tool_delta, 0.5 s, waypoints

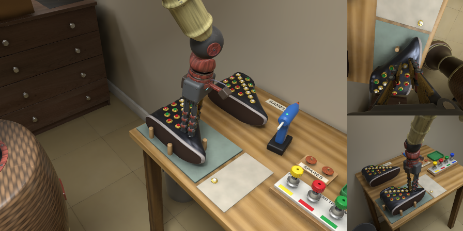R 54 587 677, -10 100 2, -57 -4 -82, 22. Camera 694, 0 63 78, 100 0 0

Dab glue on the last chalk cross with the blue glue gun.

R500500501500500500502
